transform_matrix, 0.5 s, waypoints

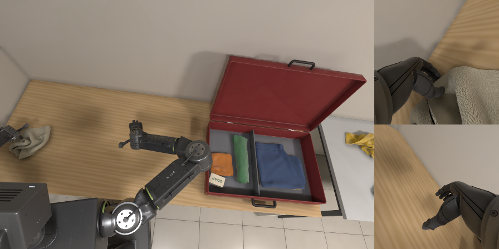R 484 -209 988, 10 2 -99, 98 16 11, 70, tips 13 -2 105, 18 81 105, 3 81 105, -11 81 102, -23 82 89. L 609 473 794, 1 1 -100, -61 -79 -1, 25, tips 12 -22 104, 18 -59 105, 4 -60 105, -10 -58 103, -23 -60 92. Base. Camera 37 -314 1965, 43 -17 -89, -14 -98 12
right matrix: -0.157 0.982 0.104 0.484 0.988 0.156 0.017 -0.209 0.000 0.105 -0.994 0.988; gripper: 0.070; thumb: 0.013 -0.002 0.105; index: 0.018 0.081 0.105; middle: 0.003 0.081 0.105; ring: -0.011 0.081 0.102; little: -0.023 0.082 0.089
left matrix: 0.789 -0.615 0.011 0.609 -0.615 -0.789 0.005 0.473 0.006 -0.011 -1.000 0.794; gripper: 0.025; thumb: 0.012 -0.022 0.104; index: 0.018 -0.059 0.105; middle: 0.004 -0.060 0.105; ring: -0.010 -0.058 0.103; little: -0.023 -0.060 0.092
base: 0.000 0.000 0.000

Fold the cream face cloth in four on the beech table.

right matrix: -0.157 0.982 0.104 0.484 0.988 0.157 0.016 -0.208 -0.001 0.105 -0.994 0.988; middle: 0.003 0.082 0.105
left matrix: 0.788 -0.615 0.012 0.609 -0.615 -0.788 0.008 0.474 0.004 -0.013 -1.000 0.792; gripper: 0.000; thumb: 0.016 -0.051 0.092; index: 0.017 -0.042 0.100; middle: 0.004 -0.049 0.102; ring: -0.010 -0.053 0.103; little: -0.023 -0.055 0.092
